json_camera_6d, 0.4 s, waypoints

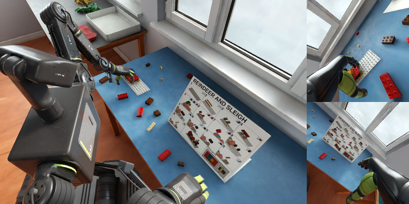R 67 252 492, 2 66 75, 78 -48 40, 96, tips 15 -12 123, 21 106 124, 4 106 125, -13 107 122, -28 104 102. L -177 -133 1169, 0 48 88, -90 38 -20, 76, tips 15 -1 124, 24 -92 126, 6 -92 125, -10 -40 66, -22 -39 60. Base. Camera 875, -2 -66 -75
{"right": {"position": [0.067, 0.252, 0.492], "rotation": [-0.625, -0.577, 0.526, 0.780, -0.483, 0.398], "gripper": 0.096, "thumb": [0.015, -0.012, 0.123], "index": [0.021, 0.106, 0.124], "middle": [0.004, 0.106, 0.125], "ring": [-0.013, 0.107, 0.122], "little": [-0.028, 0.104, 0.102]}, "left": {"position": [-0.177, -0.133, 1.169], "rotation": [0.426, 0.794, -0.433, -0.905, 0.375, -0.203], "gripper": 0.076, "thumb": [0.015, -0.001, 0.124], "index": [0.024, -0.092, 0.126], "middle": [0.006, -0.092, 0.125], "ring": [-0.010, -0.040, 0.066], "little": [-0.022, -0.039, 0.060]}, "base": [0.000, 0.000, 0.000]}

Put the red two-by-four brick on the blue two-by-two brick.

{"right": {"position": [0.066, 0.252, 0.492], "rotation": [-0.625, -0.576, 0.527, 0.780, -0.482, 0.398], "gripper": 0.096, "thumb": [0.015, -0.012, 0.123], "index": [0.021, 0.106, 0.124], "middle": [0.004, 0.106, 0.125], "ring": [-0.013, 0.107, 0.122], "little": [-0.028, 0.104, 0.102]}, "left": {"position": [-0.196, -0.074, 1.143], "rotation": [0.313, 0.712, -0.629, -0.949, 0.254, -0.185], "gripper": 0.076, "thumb": [0.015, -0.001, 0.124], "index": [0.024, -0.092, 0.125], "middle": [0.006, -0.092, 0.125], "ring": [-0.010, -0.040, 0.065], "little": [-0.022, -0.039, 0.060]}, "base": [0.000, 0.000, 0.000]}
